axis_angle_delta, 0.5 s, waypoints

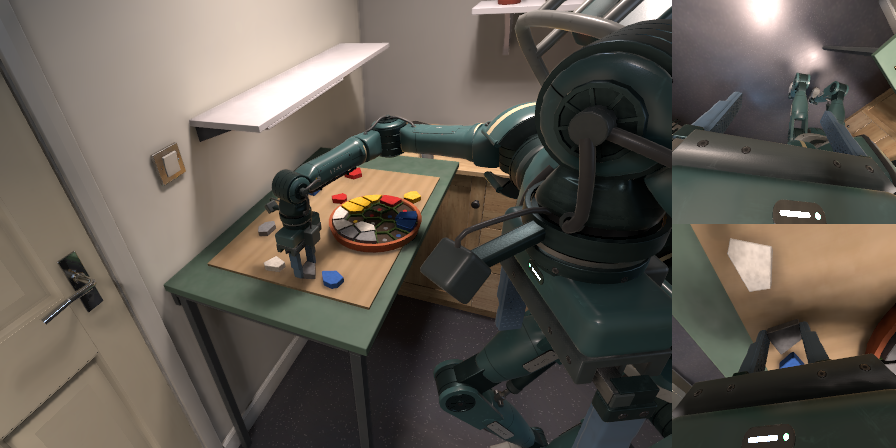R 512 -248 30, 0 0 -100, -53 -84 0, 43. L 284 306 347, 0 0 -100, 0 -100 0, 110. Base. Camera 423 489 626, 1 -83 -55, -99 6 -10

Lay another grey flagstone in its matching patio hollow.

right position: -3.3 -1.2 3.8; rotation: -0.03 0.09 1.00 4.6; gripper: 3.7
left position: 0.0 0.0 0.0
base: 0.0 0.0 0.0
